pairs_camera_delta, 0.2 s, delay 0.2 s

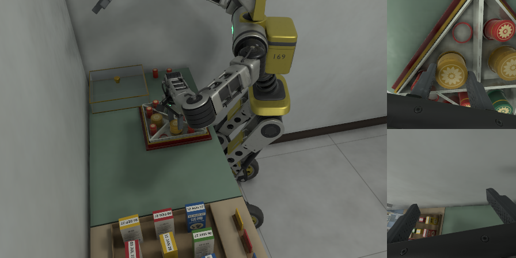R -315 -411 1100, -56 82 -14, -47 -17 87, 110. L -73 -25 1336, 0 73 68, -65 -52 56, 48. Base. Camera 1720, 0 -73 -68

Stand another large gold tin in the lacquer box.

R: position x=+0 y=+0 z=+0 | L: position x=+1 y=+0 z=+2 rotation rx=+0.0 ry=+0.2 rz=-0.3 grip=-10 | base forward=+0 left=+0 turn_left=+0.0
